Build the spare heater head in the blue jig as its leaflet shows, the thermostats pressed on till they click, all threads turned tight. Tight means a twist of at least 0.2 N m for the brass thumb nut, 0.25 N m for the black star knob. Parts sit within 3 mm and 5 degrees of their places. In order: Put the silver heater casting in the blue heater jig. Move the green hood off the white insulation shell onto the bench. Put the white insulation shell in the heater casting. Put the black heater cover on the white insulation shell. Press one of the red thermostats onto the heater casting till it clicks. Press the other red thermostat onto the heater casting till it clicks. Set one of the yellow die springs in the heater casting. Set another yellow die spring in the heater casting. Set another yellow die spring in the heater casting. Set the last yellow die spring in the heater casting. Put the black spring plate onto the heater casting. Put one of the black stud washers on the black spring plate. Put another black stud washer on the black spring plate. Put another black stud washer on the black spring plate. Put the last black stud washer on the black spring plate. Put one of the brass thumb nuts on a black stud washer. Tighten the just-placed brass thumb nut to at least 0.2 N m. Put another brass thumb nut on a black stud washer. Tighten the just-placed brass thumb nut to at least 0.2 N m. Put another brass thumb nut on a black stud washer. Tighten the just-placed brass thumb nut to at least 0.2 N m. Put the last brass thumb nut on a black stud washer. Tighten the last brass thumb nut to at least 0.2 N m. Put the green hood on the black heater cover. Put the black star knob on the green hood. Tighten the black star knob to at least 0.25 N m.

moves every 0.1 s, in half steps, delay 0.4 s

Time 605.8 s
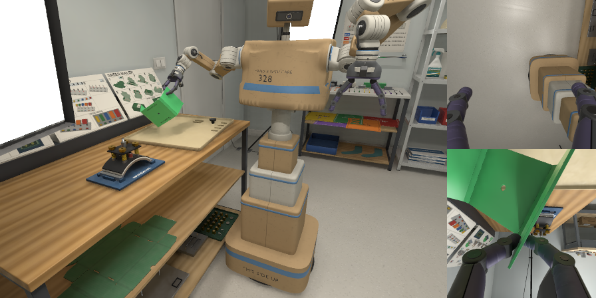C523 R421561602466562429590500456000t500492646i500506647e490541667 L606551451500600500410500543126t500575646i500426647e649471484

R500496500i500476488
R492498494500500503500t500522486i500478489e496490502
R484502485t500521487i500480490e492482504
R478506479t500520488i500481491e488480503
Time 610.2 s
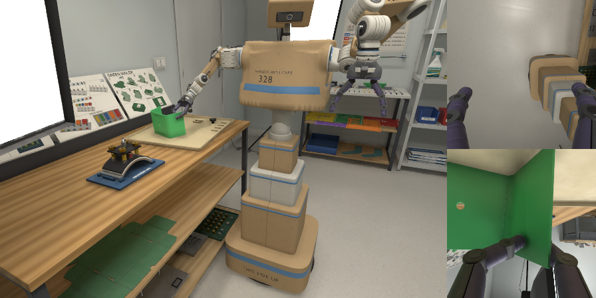C523 R433591589461550422590501456001t500496642i500513649e493518671 L606551451500600500410500543126t500575646i500426647e649472484

R495426496506496502500t500497501i500502500e498428489
R481432486520490507500
R466448475530482513500
R458470466539476514500
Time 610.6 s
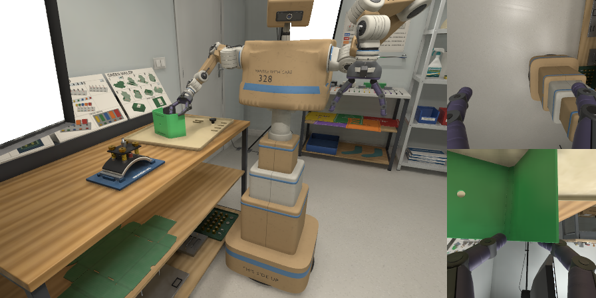C523 R433583589461550423590501456047t500468645i500531646e491509671 L606551451500600500410500543126t500575646i500426647e649471484

R451482461545472516500
R450488460545470516500
R449490462545468513500
R449490462544466511500
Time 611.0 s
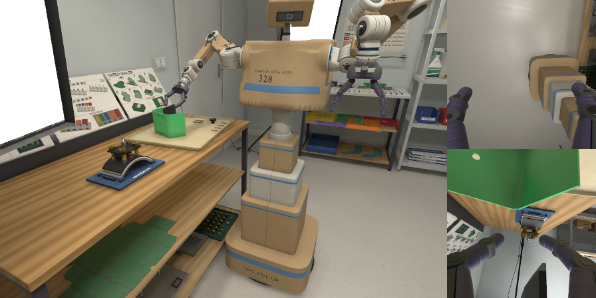C523 R426573584466563430594515469045t500469646i500531646e482493664 L606551451500600500410500543126t500575646i500426647e649471484

R450490460543464509500
R451490459543462509500
R451490459542460507500
R450490460539460504500
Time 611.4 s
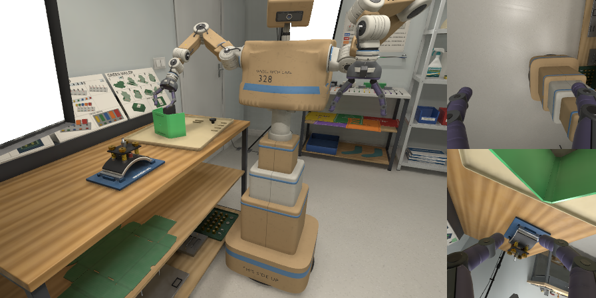C523 R416572577474581447596529499045t500469646i500531646e465485650 L606551451500600500410500543126t500575646i500426647e649471484

R450490460537460500500
R451490461537460497500e452494370
R453492460535458496500
R454494461534456495500
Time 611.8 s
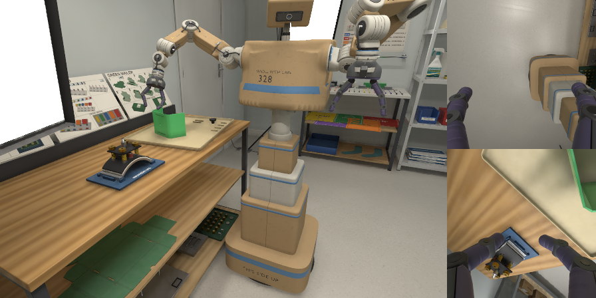C523 R404571568485594469588527538045t500469646i500531646e451483631 L606551451500600500410500543126t500575646i500426647e649471484

R457494461530458493500
R467496468523466492500
R477496478516476495500
R490496490508488499500
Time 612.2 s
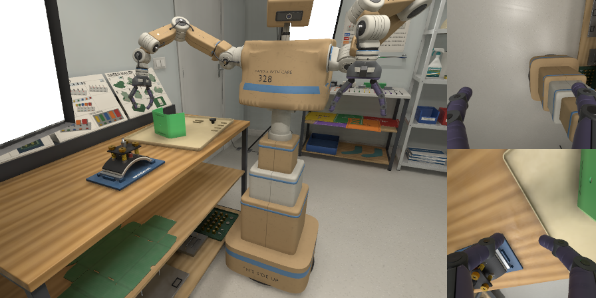C523 R393570561495599491573510568045t500469646i500531646e444481601 L606551451500600500410500543126t500575646i500426647e649471484

R498496499503496500500
hold
hold
hold
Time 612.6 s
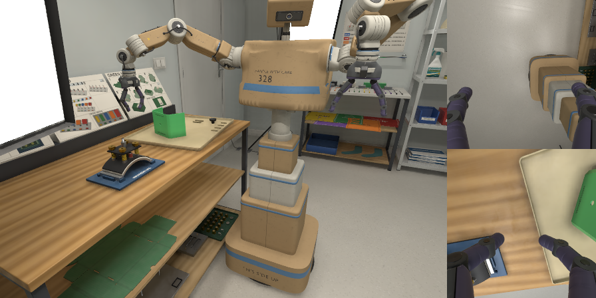C523 R389570556500600501562499579045t500469646i500531646e444486581 L606551451500600500410500543126t500575646i500426647e650471484

B498500500
B488500500
B473501500
B459502501
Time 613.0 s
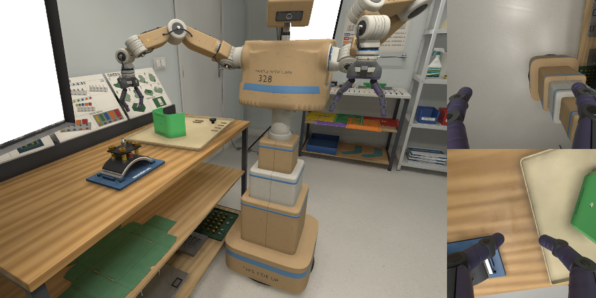C523 R389570556500600501562499579045t500469646i500531646e444487580 L606551451500600500410500543126t500575646i500426647e649471484

B448502502
B442502502
B441502501
B445502501
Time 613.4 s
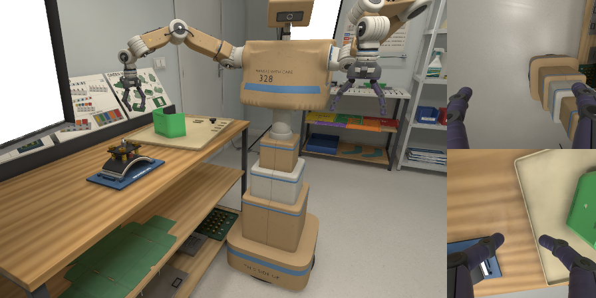C523 R393570564500600501562499579045t500469646i500531646e449486590 L610551459500600501410500543126t500575646i500426647e655471493

B454501501
B466501501
B481501500
hold
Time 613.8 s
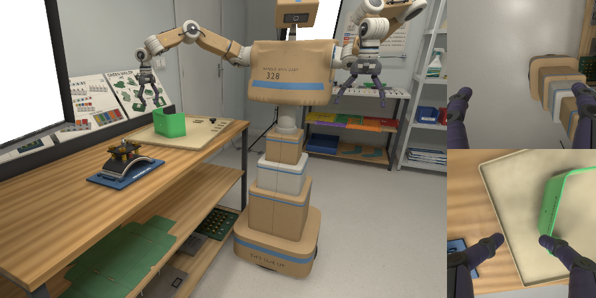C523 R405570586500600501562499579045t500469646i500531646e460487609 L623550482500600500410500543126t500575646i500426647e665471514

hold
hold
hold
hold
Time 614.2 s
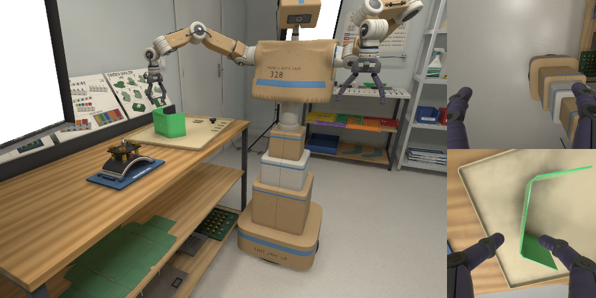C523 R409570593500600501561499579045t500469646i500531646e464487617 L627551489500600500410500543126t500575646i500426647e669471522

hold
hold
hold
hold
